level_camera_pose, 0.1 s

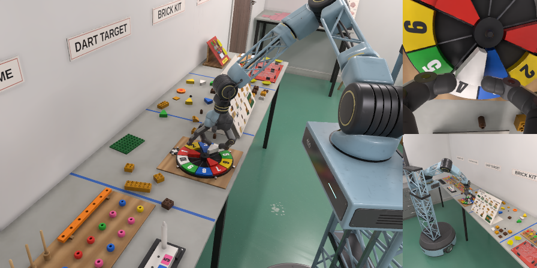R 106 784 1163, -6 100 1, -95 -6 32, 31, tips 0 -29 158, 30 105 171, 0 25 160, -30 105 171. Base. Camera 826, 3 53 85, 100 -6 0
R526696541494600501405494532031t500500500i500500500m500500500r500500500 B500500500

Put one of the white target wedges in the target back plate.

R526698541494600501405494532016t500503499i500501499m500497498
